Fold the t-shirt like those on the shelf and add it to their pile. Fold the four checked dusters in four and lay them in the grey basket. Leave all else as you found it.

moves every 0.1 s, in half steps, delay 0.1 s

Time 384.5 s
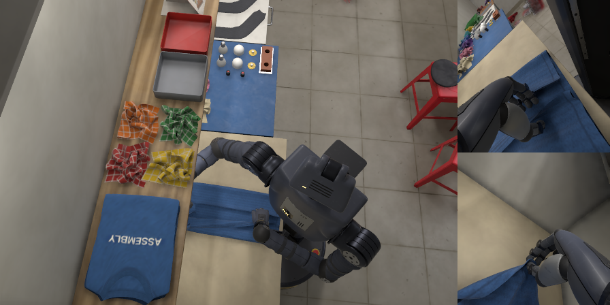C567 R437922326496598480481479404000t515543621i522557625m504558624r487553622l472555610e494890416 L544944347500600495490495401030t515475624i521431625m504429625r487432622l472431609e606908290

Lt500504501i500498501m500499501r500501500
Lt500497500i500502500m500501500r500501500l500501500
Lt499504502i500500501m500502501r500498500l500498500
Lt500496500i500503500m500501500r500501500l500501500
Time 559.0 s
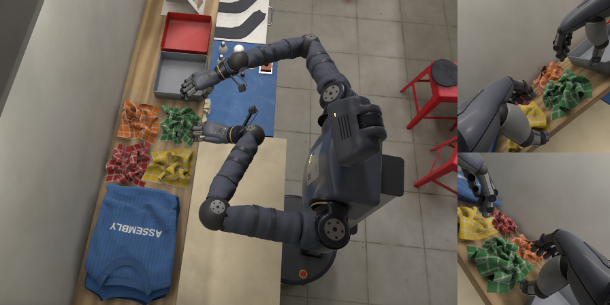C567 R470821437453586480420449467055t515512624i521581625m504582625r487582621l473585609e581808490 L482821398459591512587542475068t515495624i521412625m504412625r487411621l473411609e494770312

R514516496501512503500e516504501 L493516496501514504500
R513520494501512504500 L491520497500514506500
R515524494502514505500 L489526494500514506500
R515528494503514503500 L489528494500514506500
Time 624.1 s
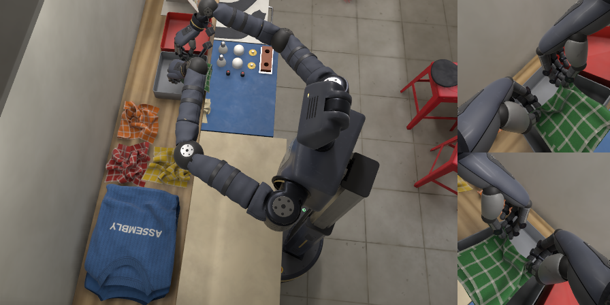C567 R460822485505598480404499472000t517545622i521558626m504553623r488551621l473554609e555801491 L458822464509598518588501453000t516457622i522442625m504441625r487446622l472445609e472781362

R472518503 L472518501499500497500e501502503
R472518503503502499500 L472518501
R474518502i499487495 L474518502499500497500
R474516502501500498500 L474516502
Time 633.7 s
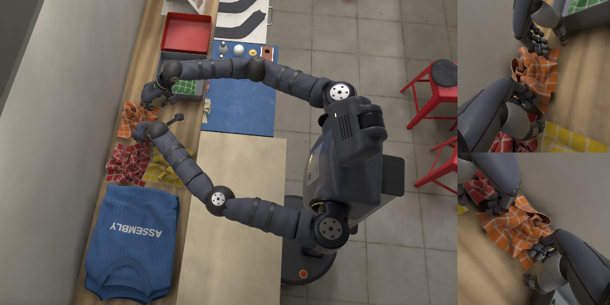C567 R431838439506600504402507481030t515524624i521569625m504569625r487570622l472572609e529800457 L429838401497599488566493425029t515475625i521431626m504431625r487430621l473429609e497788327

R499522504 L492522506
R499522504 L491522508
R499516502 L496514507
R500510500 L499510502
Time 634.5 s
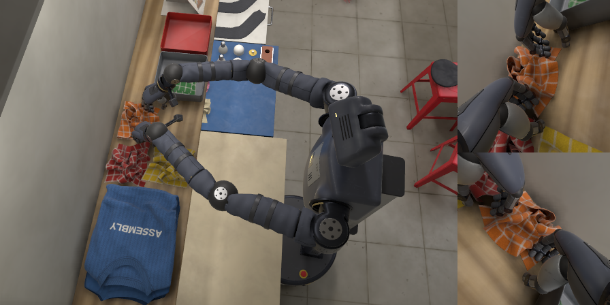C567 R432843439506600504402507481030t515524624i521569625m504569625r487570622l472572609e529803457 L428842403497599488566493425029t515475625i521431626m504431625r487430621l473429609e498790332

R525502502i499500501 L525504507i500499500e491498476
R532502500e524504529 L532504505e491496471
R536504500 L535504503
R536504500 L535504502
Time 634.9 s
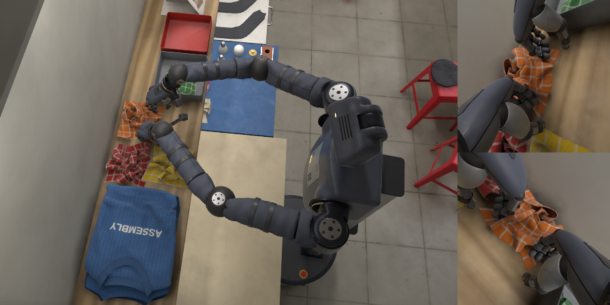C567 R436843439506600504402506481031t515524624i521570626m504569625r487570622l472572609e533804462 L432842404497599488566493425029t515475625i521431625m504431625r487430621l473429609e497790327

R534504499501500498500 L534504501i500499500
R532504498 L530504500
R532504498i501500499 L530504498t500501500l500499500
R532504498 L531504496m500499500
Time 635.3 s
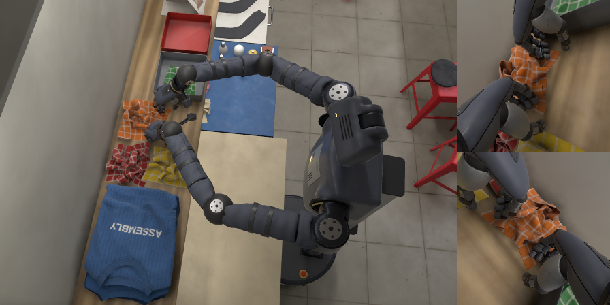C567 R444843438506600505402506481030t515524624i520569626m504569625r487570622l472572609e539805468 L440842404497599488566494426030t515475625i521430625m504431625r487430621l473429609e495790321

R534504499i501501499l500501500 L533504496r500499500
R535502497 L533504496
R537502498m500501500 L534504495500498500500i500499500
R536502500 L535504495e496496482
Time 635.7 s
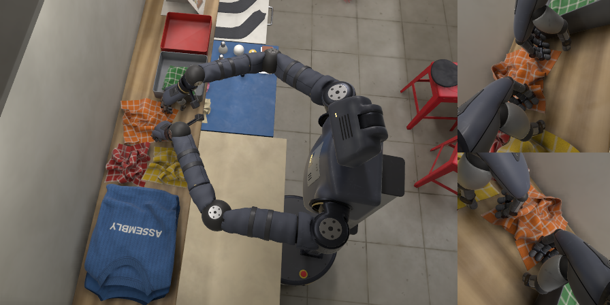C567 R451843438506600505402507481031t515524624i521570625m504569625r487570622l472572609e544807472 L447842404497599489566494426031t515476625i521430625m504430625r487430622l473428609e494791316

R537502498500500500500t500499500i500501501r500501500l500501500 L537504496t500501500m500499500r500499500l500499500e498496482
R539502496 L537504496i500499500e498494482
R539502496i500502501m500501500r500501500 L538504494498498499500i500499500m500499500r500499500e498498487
R539504496t500499500i500501500r500501500 L540504495t500501500l500499500e499502483
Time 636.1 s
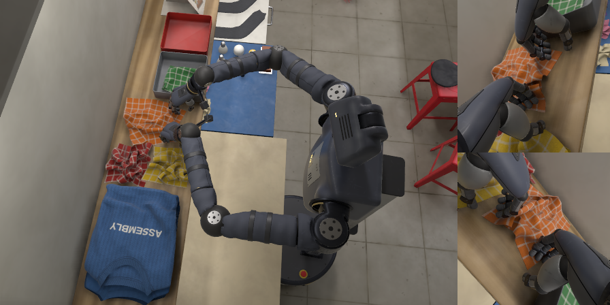C567 R459843437505600505402506481032t515523624i521571625m504570625r487571622l472573609e550808477 L454843403496599489567495426032t515477624i521429625m504430625r487429622l473427609e494790312

R541504497t500499500r500501500l500501500 L540504495500498500500t500501500i500499500m500499500r500499500l500499500
R543504498500500500500 L540504495
R543504498t500498500i500501500m500501500r500501500l500502500 L542504495t500502500i501499500m500499500r500499500l500499500
R544504496e531494519 L544502494500498500500m500499500l500499500
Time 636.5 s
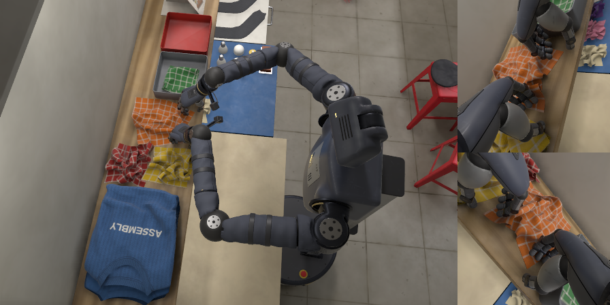C567 R468843436504600505402505481034t515523624i521572625m504571625r487572622l472574609e557808481 L463843401496599489568495427034t515477624i520428625m504429625r487428622l473426609e493790309

R541504497e528490518 L541502493t500501500
R526502498i500499500 L525504496
hold
Li500500501
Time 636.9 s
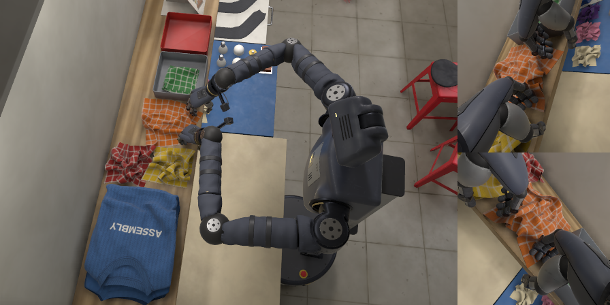C567 R476843436504600505402505481037t514521624i521574625m504572625r487573622l472575609e563807484 L471843400495599490569496428037t515479624i521427625m504428625r487427622l473426609e493790307

hold
Ri500499500 Li500500501
hold
hold
R502504501499498510500m500501500r500501500 L502500501504498501500t500501500i500499500m500499500r500499500l500499500
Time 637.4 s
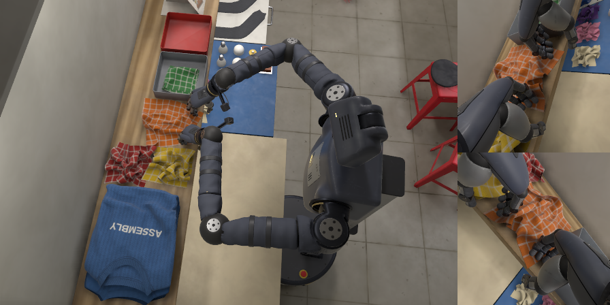C567 R477843435504600505402505481036t514521624i521572625m504572625r487573622l472575609e562807484 L471842400495599490569496428036t515479624i521428626m504428625r487427622l473426609e493790307

R506508500496498518500i500501500 L504496501511496504500t500502500i500498500m500498500r500498500l500498500
R510508501497498522500 L508500503516492510500i500497500l500498500
R510508501496498524500 L510506501520488515500i500499499
R511510499496500524500 L510512501521484520500
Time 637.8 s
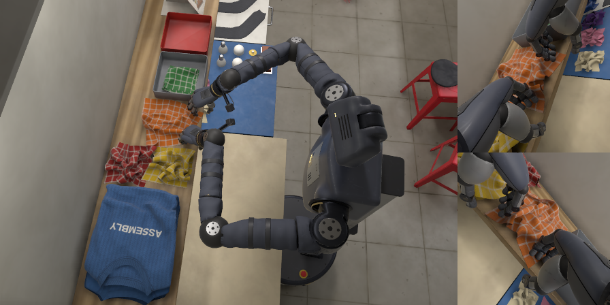C567 R477843436493600503402494480037t514521624i521573625m504573625r487573622l472575609e569807487 L472842401492600497571504430039t515480624i521426626m504426625r487426622l473424609e493792304

R509510499495500526500 L509516499519482524500
R509510499497502528500 L509516499521486526500e508534490
R511510499496502530500i500500501 L511512499521492526500
R511510498495504532500 L512512496519496525500i500501501
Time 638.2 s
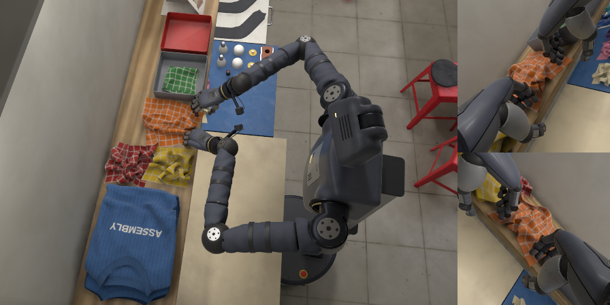C567 R478845435473596500405474481038t514521624i521574625m504573625r487573622l472575609e578809489 L473845401474596511576527441040t515480624i521426625m504426625r487425622l472424609e495800301

R510512497495504534500i500499500m499500500 L513512494519496525500t500499500i500499501r500502500l500501500
R510510495495504532500 L512510496519496525500t500494499i500501500m500501500r500505500l500505500
R510510495494504530500 L510510495517496525500t500499500m501500500r500502500l500502500
R508508496495502528500i500498500 L508510496516498522500i500503499m500501500r500499500l500499500e510528495
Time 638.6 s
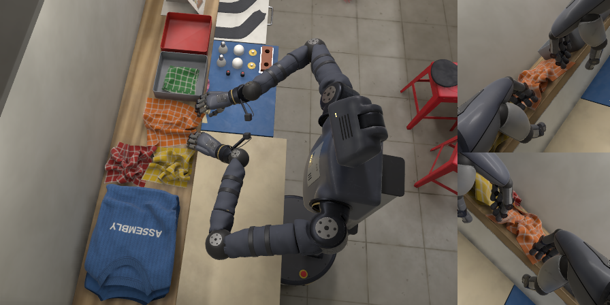C567 R480847435451587498414451485038t514521624i521574626m504574625r487574622l472575609e589813489 L475847401456587524571550450039t515479624i521425626m504426625r487427622l472425609e497809298

R508508496495502526500m501499500 L508508496514498522500t500501500i500501500m501500500r500499500l500499500
R507506498496502524500 L510506497513498519500t500501500i500502500m500501500r500499500l500499500
R505506498497502522500i500498500r500499500 L510506497511498517500i500499500m500499500r500501500l500501500
R505506498497502520500 L506506496509498516500t501496500i500502500m500501500r500504500l500504500
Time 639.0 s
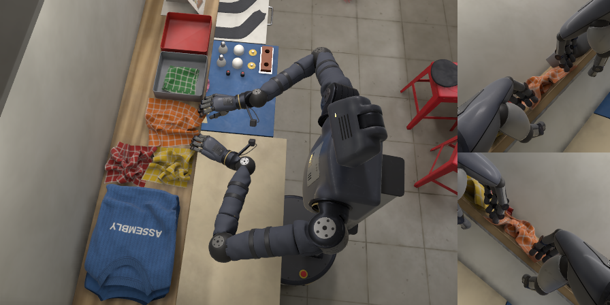C567 R481848434435576496425435488037t514521624i521573626m504573625r487574622l472575609e597822485 L477848401442575532562566457037t515479624i521426625m504426625r487427622l472425609e500815297

R507506498498502518500i500498499e531540470 L505506498509500516500t501500500i500499500m500499500r500501500l500501500
L503504499t501496500i500503500m500501500r500503500l500503500
L501502498501500503500t500502500i500501500m500501500r500497500l500498500
Ll500498500
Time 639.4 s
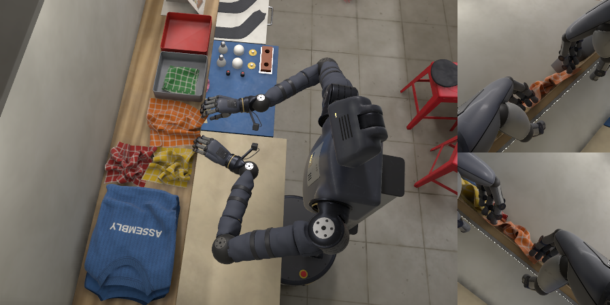C567 R482848433426567496434426490036t514521624i521571625m504573625r487573622l472575609e603830479 L478849400435567536555574462036t515477624i521426625m504426625r487430622l472427609e502819296

hold
Li500501500
hold
Rt501503500m500499500r500495500l500494500 Lt500498500r500505500l500505500
R500498500499500502500t501510498i500497499m500497499 L499500502t500491499i500505500m500502500
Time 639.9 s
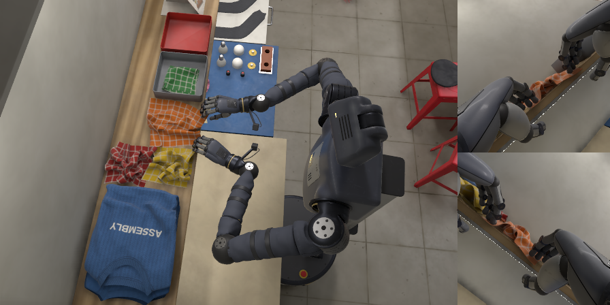C567 R482848433426567496434426490036t514521624i521571625m504573625r487573622l472575609e603830479 L478848400435567536555574462037t515479624i521427625m504427625r487427622l472426609e502819296

Rt500501500i500501501m499500500 L499498502502500501500t500496500m500505500l500503500
R498496499499500502500t500506499i500497500m500498500r500497500l501498500 L501496503501500503500t500501500i500502500m500502500r500502500l500501500
R498496499t500500501i500499501m500498501l501499500 Lt500497500i500503500m500501500r500503500l500503500
R500496500499500502500t500502500i500495500m500495500 L502498501502500501500t500499500i500504500m500503500r500502500l500502500
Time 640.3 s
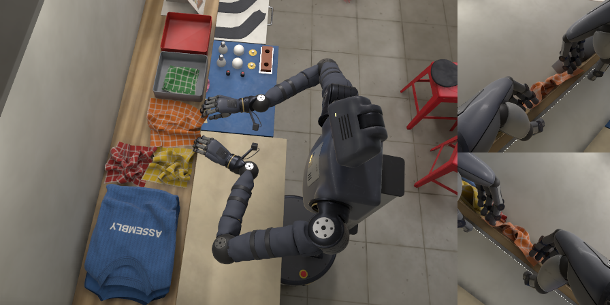C567 R482848433425566496434425490030t515526624i521571625m504572625r487568622l472569609e603831479 L478848401434566537554575463029t515474624i521430626m504431625r487432622l472430609e502819296

R500496500t500502501i500496500m500495500r500497500l500497500 L500496500502500501500t500497500i500506500m500505500r500504500l500504500
R501496498499500502500t500503500i500495500m500494500 L500496500501500503500t500497500
Rt500504500i500495500m500495500r500496500l500495500 L501496503i500506499m500505500r500504500l500504500
R499498497499500502500t500501500i500499500m500499500l500497500 L501496503t500497500m500505500
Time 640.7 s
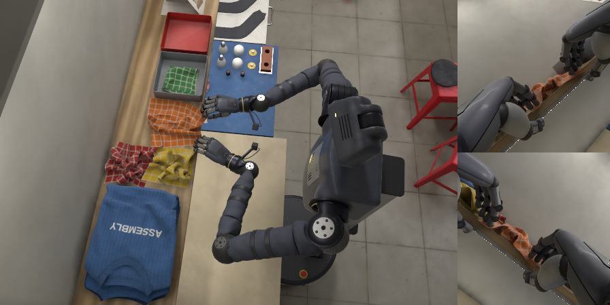C567 R482847433424565496435424490022t515529624i521565625m504566625r487564622l473567609e603831478 L478847401433565537554576463023t515472624i521435626m504434625r487436622l472433609e502820296

R499496497t500507498i500497499m500499499r500495500l500495500 L499496502t500497500i500506500m500505500r500505500l500505500
R498496499t500502500i500497500m500496500l500497500 L499496502t500497500m500505500r500505500l500505500
R496494499t500503500i500496500r500495500l500495500 L497496501t500497500i500504500m500505500r500505500l500506500
R496494499t500501501m500496500r500494500l500495500 L497496503t499497501i500506500m500505500r500506500l500506500
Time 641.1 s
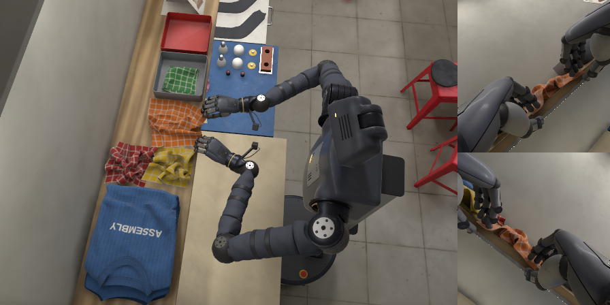C567 R481846433424564495436424491013t515534623i521561625m504563625r487560622l472562609e603832478 L478846401433564537553576464014t516468624i521440626m504439625r487441622l472439609e502819297

R496496499t500503500i500495500m500495500l500495500 L497496503t499497501i500506500m500505500r500505500l501506500
Rt500504500m500495500r500494500l500495500 L497496501t500496500i500506500m500505500r500506500l501506500
R498498499t500504500i500495500m500495500r500494500l500495500 Lt500494500i500507500m500506500r500506500l500506500
Rt500504500i500495500m500495500r500494500l500495500 Lt500493500i500507499m500506500r500506500l500505500
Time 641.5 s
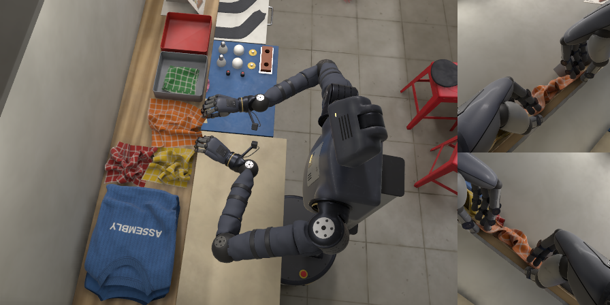C567 R481846433424564495436424491006t515536624i521557625m504557625r487554622l472556609e602831478 L477845402433564537553576463005t515465625i521446626m504445626r487447622l473446609e502819297

Rt500504500i500495500m500495500r500495500l500495500 Lt500494500i500507498m500506499
Rt500504500i500495500m500495500 Lt500492499m500507498
Rt500505500i500494499m500493499 L498504499500500500500i499504499m500504498
Rt500506500 Lt501486495i498508497m500506497
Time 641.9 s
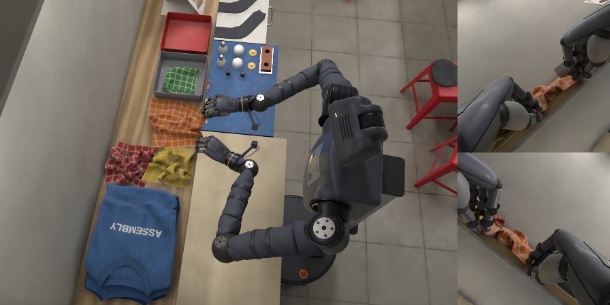C567 R481845433424564495436424491000t515538625i521553626m504553627r487547622l472550609e602831478 L477845402433564537553577464000t515462626i522448626m504447627r487453622l472451609e502819297

R499502502500500500500t500508499i500494498m500497498 Lt502479492i498513495m501508496
R499504502t501510496i499493497m501495497 Lt503474489i498516494m501510496
Rt502519493i498489496m501493497 Lm501509495
Rt503526489i498484494m501490496
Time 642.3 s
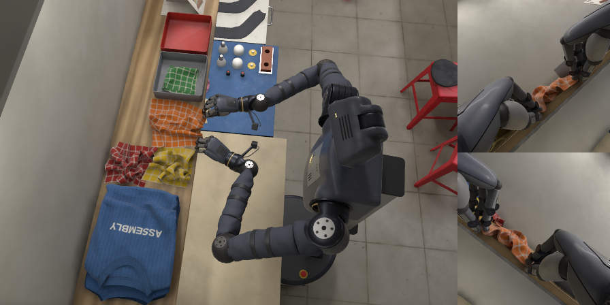C567 R481845433423564495437423490000t515539626i522552626m504552627r487547622l472550609e602831478 L477845402433564538553577464000t514460625i521450626m504448627r487453622l472451609e502819297

hold
Rt503524490
Ri494489495
hold
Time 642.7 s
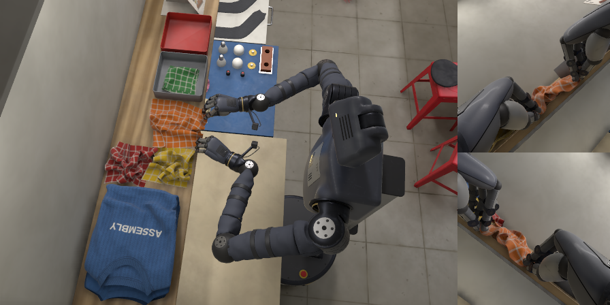C567 R481845433423564495437423490000t514544624i526547625m504552627r487547622l472550609e602831478 L477845402433564538553577464000t512457624i519449626m504447626r487453622l472451609e502819297

hold
hold
R503490503499494496500 L504488495499498496500e496490501
R511474506499488491500 L510472491499496491500e492482497
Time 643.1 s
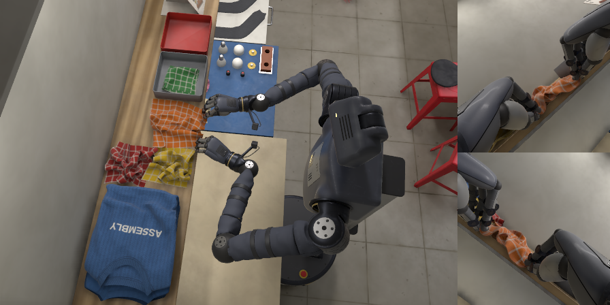C567 R481845433423564495437423490000t513544624i523549625m503552627r487547622l472550609e602831478 L477845402433564538553577464000t511457624i519449626m504447626r487453622l472451609e502819297

R514456509498484489500i497487495 L515458488498496489500m501509496e491480495
R518448508496482486500 L518450485498496487500e490478492
R519446506499484485500 L518446483498494487500e489476496
R517446506501486485500i495490496 L515446482496492486500e489474502
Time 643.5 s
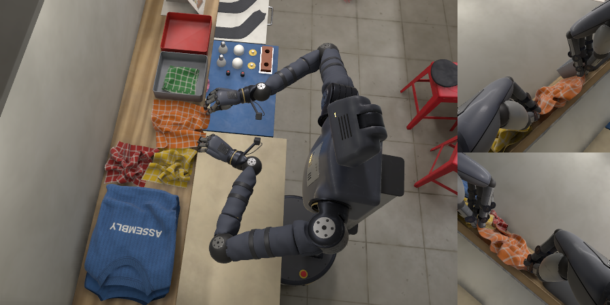C567 R484837434430570486432428484000t513544624i525547624m504552628r487547622l472549609e601814489 L480837399438570535560572464000t511457624i519449626m504448627r487453622l472451609e500815296

R513448506503488486500 L512448483494492485500e488472504
R510450508503490484500 L510450484493494485500
R509452510503492484500 L507452486492494487500
R510452508505494485500m501489494 L506452483492494487500
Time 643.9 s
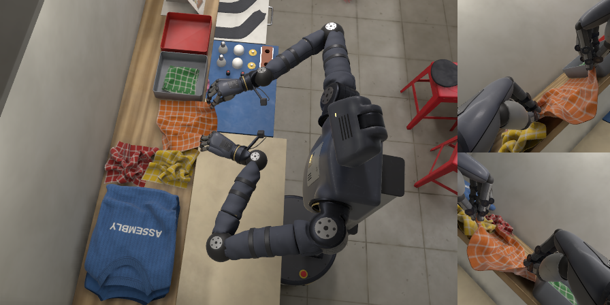C567 R487826435440578481426437477000t513544624i525546624m504552628r487547622l472549609e600794494 L483826395444578529569563465000t511457624i519449626m504448627r487453622l472451609e497809297

R509452505505494485500 L506450483493494485500
R509450505505492485500 L508450484494494485500e490466509
R506450506505492487500 L507452486494494487500
R507452504504494489500 L504452489495496490500
